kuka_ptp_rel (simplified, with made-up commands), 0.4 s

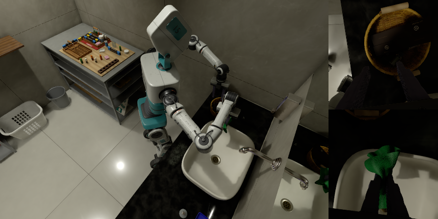R joints 99 78 -82 120 -87 98 2, 398 -363 1043, 16 -3 -99, 63 -76 12, 12. L joints 109 -6 -108 70 -68 71 114, 481 -111 998, 9 -10 -99, 68 -72 14, 56. Torso joints 385. Base. Camera -167 -844 2007, 17 57 -80, 96 -26 1

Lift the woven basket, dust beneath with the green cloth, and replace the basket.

R: PTP_REL {A1 -0.01, A2 -0.06, A3 -0.02, A4 -0.07, A5 -0.01, A6 0.00, A7 -0.02}
R: GRIP(6.9)
L: PTP_REL {A1 -0.42, A2 1.51, A3 -3.16, A4 5.20, A5 -1.84, A6 -3.91, A7 10.52}
L: GRIP(50.9)
